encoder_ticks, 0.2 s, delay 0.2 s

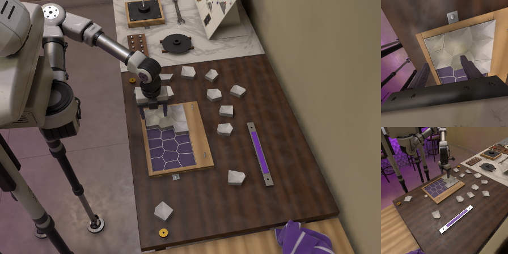R joints -102 108 94 137 80 74 -129, 514 180 62, 0 0 -100, 100 9 0, 73. Torso joints 638. Base. Camera 574 -752 1154, 5 62 -78, 100 -8 0
892,3282,3119,3609,2960,2889,585,73,638,0,0,2048

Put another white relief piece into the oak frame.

1009,3247,3121,3425,2946,2942,865,73,637,0,0,2048
